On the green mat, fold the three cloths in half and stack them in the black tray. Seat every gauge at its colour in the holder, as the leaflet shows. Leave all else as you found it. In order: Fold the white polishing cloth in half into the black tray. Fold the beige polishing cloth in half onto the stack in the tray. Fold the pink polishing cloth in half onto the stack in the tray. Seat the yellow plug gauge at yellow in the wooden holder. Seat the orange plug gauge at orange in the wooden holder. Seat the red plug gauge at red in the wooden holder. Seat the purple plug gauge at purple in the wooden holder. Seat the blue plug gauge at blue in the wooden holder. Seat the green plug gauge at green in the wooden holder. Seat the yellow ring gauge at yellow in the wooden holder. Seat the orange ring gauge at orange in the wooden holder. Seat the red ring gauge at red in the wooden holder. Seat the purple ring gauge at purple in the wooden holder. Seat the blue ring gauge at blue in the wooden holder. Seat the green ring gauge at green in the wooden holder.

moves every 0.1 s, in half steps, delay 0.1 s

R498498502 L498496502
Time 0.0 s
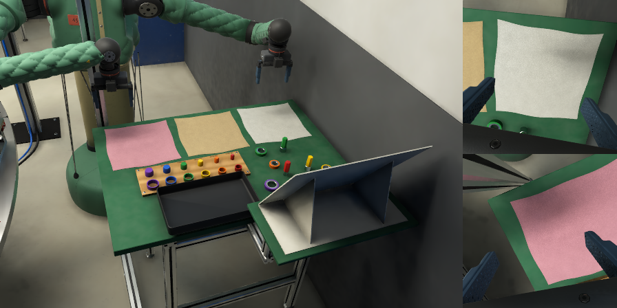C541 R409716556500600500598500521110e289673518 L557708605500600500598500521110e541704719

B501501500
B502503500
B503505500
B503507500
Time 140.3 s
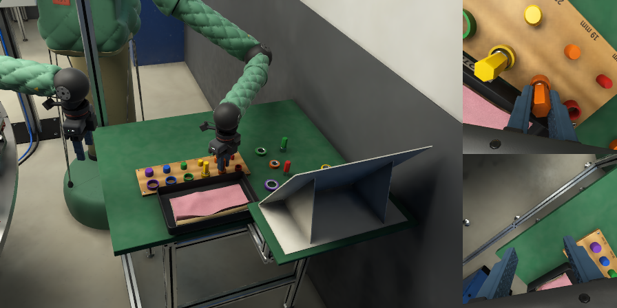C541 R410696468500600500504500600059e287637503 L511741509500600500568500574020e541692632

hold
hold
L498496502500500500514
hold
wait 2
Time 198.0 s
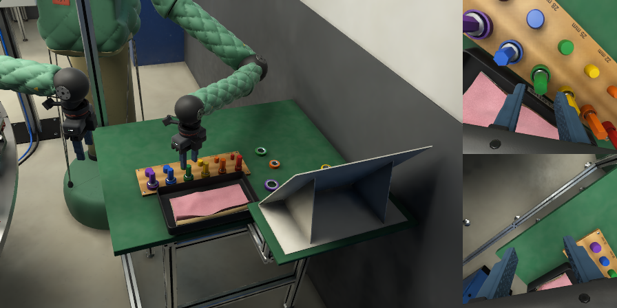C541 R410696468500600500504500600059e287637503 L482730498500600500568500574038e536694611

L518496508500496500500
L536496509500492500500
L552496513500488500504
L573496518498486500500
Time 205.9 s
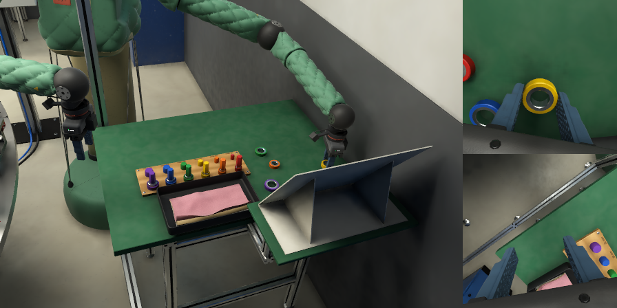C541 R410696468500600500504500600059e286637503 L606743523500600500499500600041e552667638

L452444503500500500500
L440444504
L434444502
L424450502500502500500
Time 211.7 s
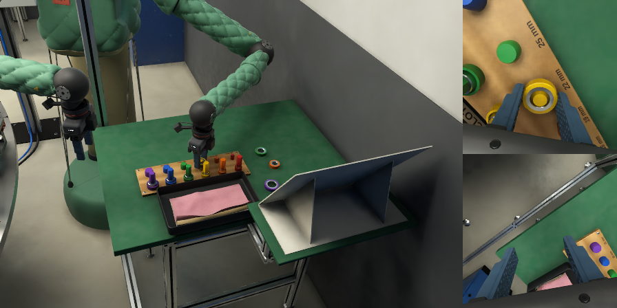C541 R410696468500600500504500600059e287637503 L491747518499600500542500591041e543689634

L498506502
L498504502
L498506502
L498496502
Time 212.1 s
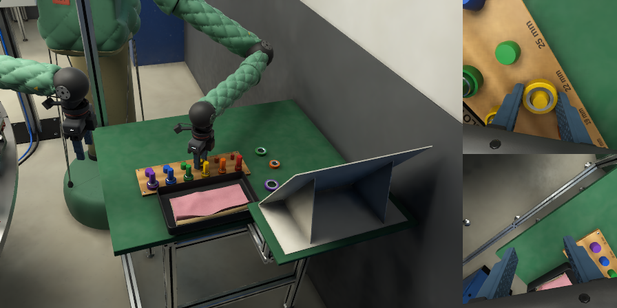C541 R409696468501600500504500600059e287637503 L491748518500600500542500591041e543690633

hold
hold
hold
hold
hold
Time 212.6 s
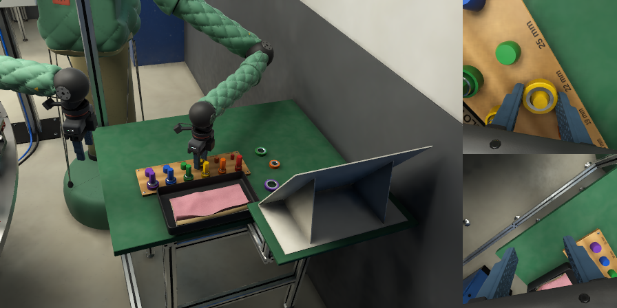C541 R410696468500600500504500600059e287637503 L491748518500600500542500591041e543690634

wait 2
L498496502500500500510
L498496502500500500503
L498494502500500500508
L500492502
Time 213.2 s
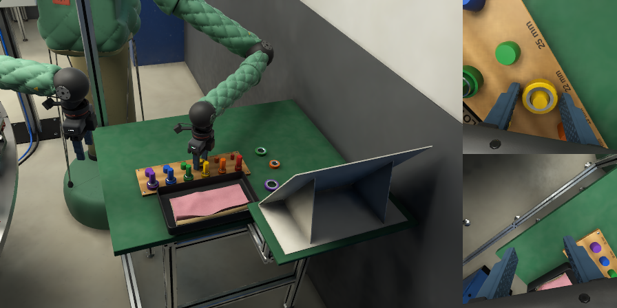C541 R410696468500600500504500600059e287637503 L491748518499600500542500591045e543690634

L500484502
L498472502
L498458502
L498448502
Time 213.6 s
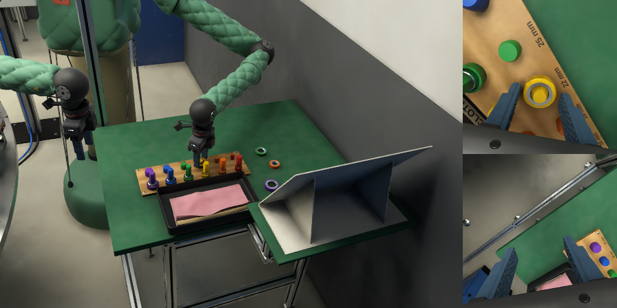C541 R410696468500600500504500600059e287637503 L491742518499600500542500591049e544688633

L498444500
L498444500
L498448502
L498460504
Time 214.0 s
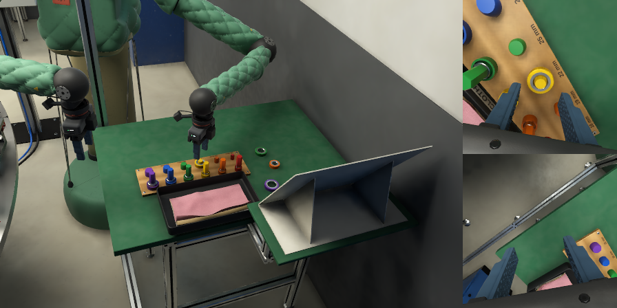C541 R410696468500600500504500600059e287637503 L491731518499600500542500591049e545684632

L498476502
L500486500
hold
L498496502
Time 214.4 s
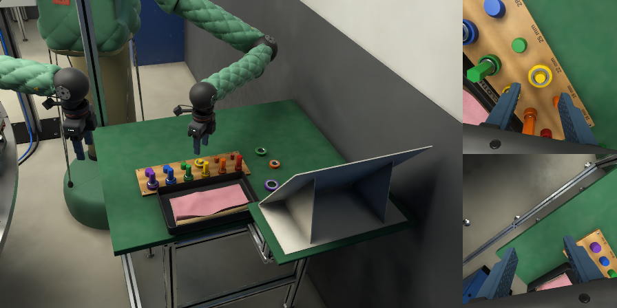C541 R410696468500600500504500600059e287637503 L491730518499600500542500591049e546683632

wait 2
L506498504
L516498506
L534496507
L550494509498500498503
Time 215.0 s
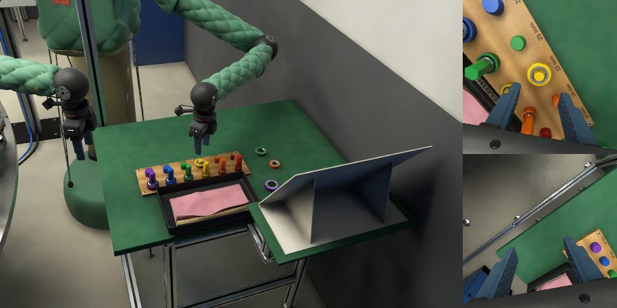C541 R410696468501600500504500600059e287637503 L493730518499600500542500591049e547681633

L568496512
L580498514
L590496514
L592496515
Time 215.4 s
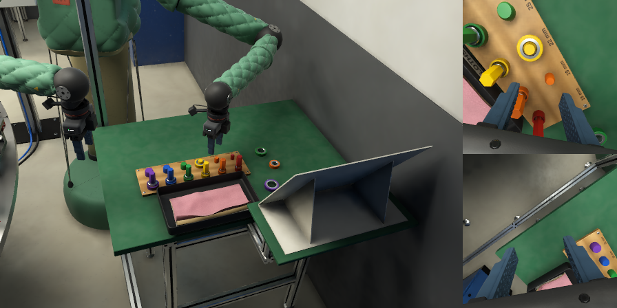C541 R410696468500600500504500600059e287637503 L508730520500600499542500591052e552670640

L596496515
L592496515500500500504
L590500514
L592504513500500498507
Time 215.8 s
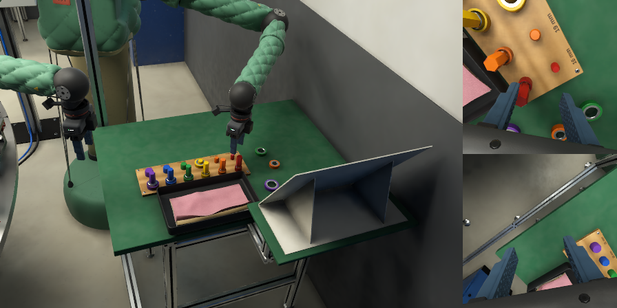C541 R410696468501600500504500600059e287637503 L527730523500600500542500591052e556656646

L584512514
L580514512
L572520510
L562524510
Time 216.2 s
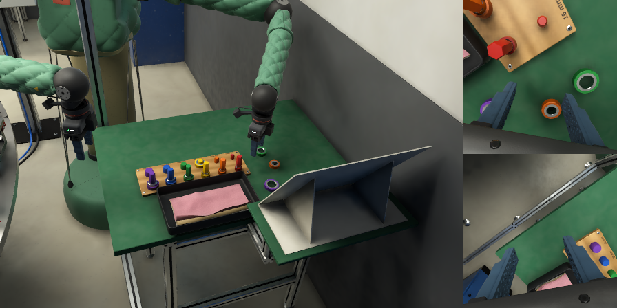C541 R410696468501600500504500600059e287637503 L545733524500600500542500591059e557649648

L552524511
L544518509500500498503
L534514507
L526512507
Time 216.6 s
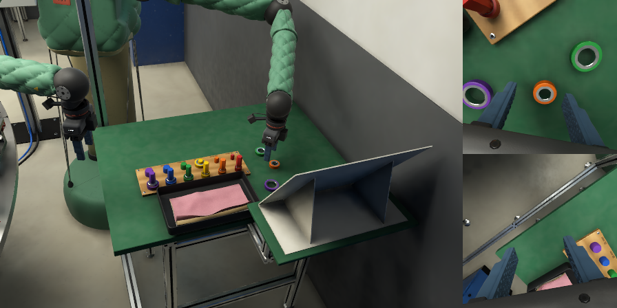C541 R410696468500600500504500600059e287637503 L555738525500600500542500591062e557650648

L520508507
L512502508
L506498506
hold
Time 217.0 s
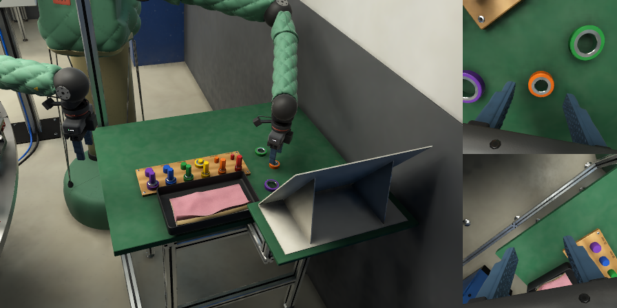C541 R410696468500600500504500600059e287637503 L559741525501600500542500591062e557651648

hold
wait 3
L500494506
hold
hold
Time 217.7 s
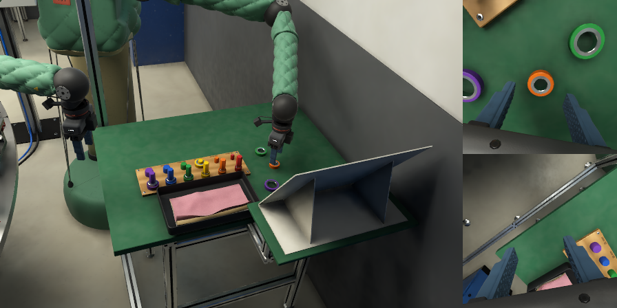C541 R410696468500600500504500600059e287637503 L559741526501600500542500591062e557650648

L498496506
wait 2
L500498506
L500504506
L500512506498498502500
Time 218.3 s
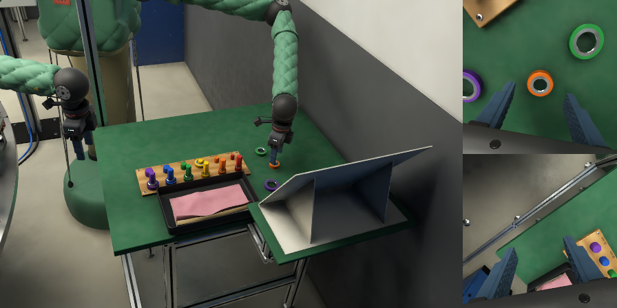C541 R410696468500600500504500600059e287637503 L559741526501600500542500591062e557651649

L498516504
L498520504
L498520504
L500520504
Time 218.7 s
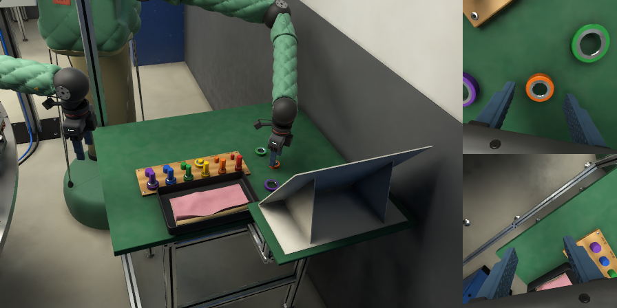C541 R410696468500600500504500600059e287637503 L559746526500600499541501591062e556655649

L498518504500500500495
L498514504
L500508504
L500504504
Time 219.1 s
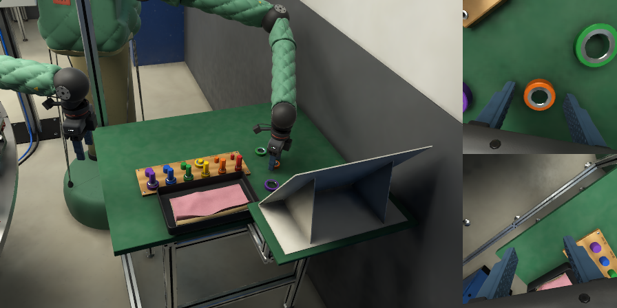C541 R410696468500600500504500600059e287637503 L559750526499600500542501591057e555658648

hold
hold
L498496504500500500489
hold
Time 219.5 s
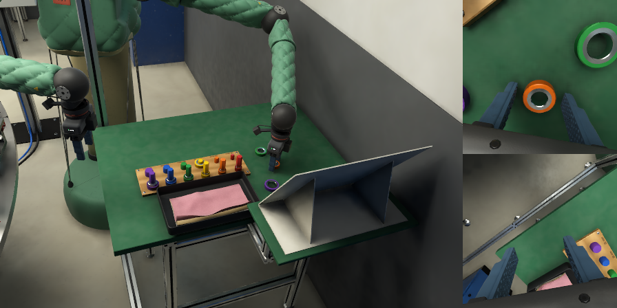C541 R410696468500600500504500600059e287637503 L559751526500600500542501591047e555659648

L498496504500500500481
hold
L500496504
hold
L500496504500500500490
hold
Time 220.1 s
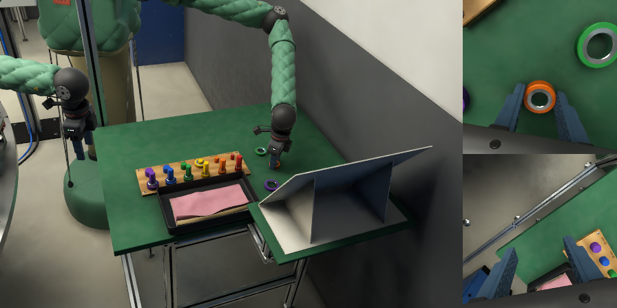C541 R410696468500600500504500600059e287637503 L559751526499600500542500591038e555659648

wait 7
L498492504
L498486504
L498476504
L498466504
L494456504
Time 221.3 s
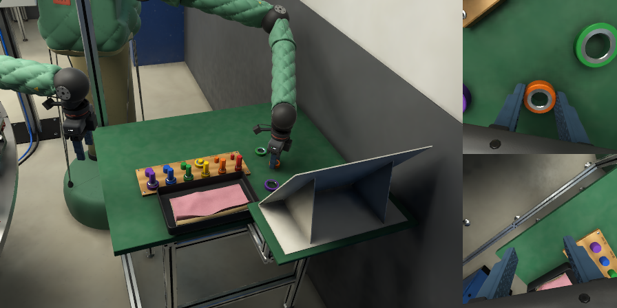C541 R410696468500600500504500600059e287637503 L559748526499600500542500591038e556656649

L488448504
L476442503
L468440505
L456440503
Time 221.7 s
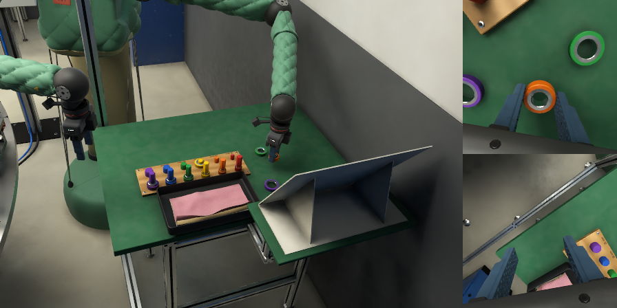C541 R409696468500600500504500600059e286637503 L556739526499600500542500591038e557647649

L448438503
L434448504
L426460502
L416474500
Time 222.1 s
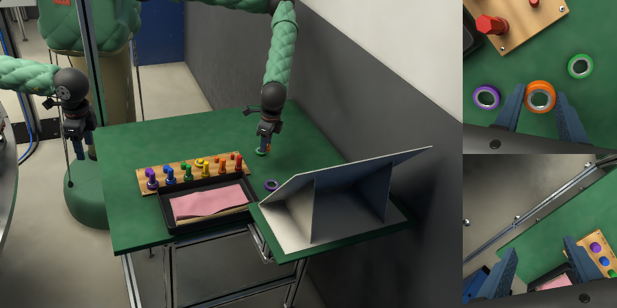C541 R409696468501600500504500600059e287637503 L542728525500600500542500591038e558641648

L410484500
L404494501
L402496499
L404498499
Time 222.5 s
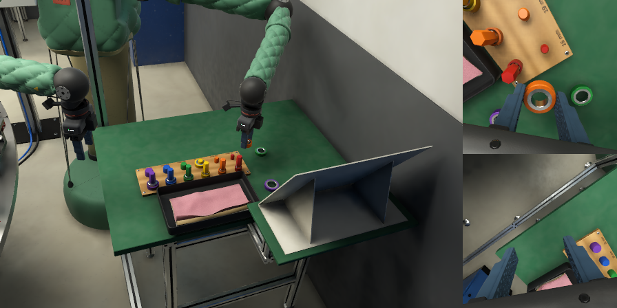C541 R410696468500600500504500600059e287637503 L526726525499600500542500591038e556654646

L412500498
L428506500
L444514500
L462522501
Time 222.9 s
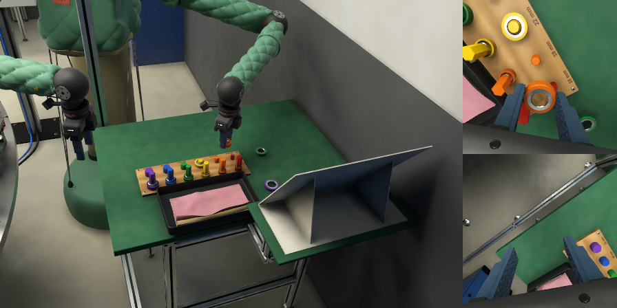C541 R409696468500600500504500600059e287637503 L508728524499600500542500591038e553666643

L478528503
L490532504
L496534504
L498530502
